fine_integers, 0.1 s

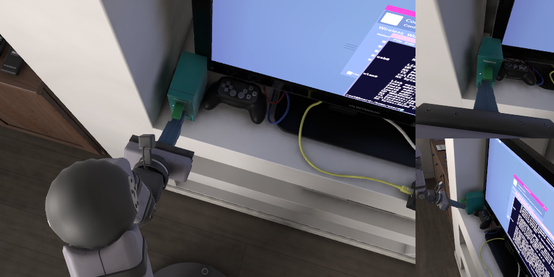R 525 141 54, 82 1 -57, 1 -100 0, 0. Camera 246 -11 963, 27 8 -96, 29 -96 0
52451,14132,5438,-27808,-113,-14468,0

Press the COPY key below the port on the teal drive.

51816,14147,5534,-27750,-119,-14508,0
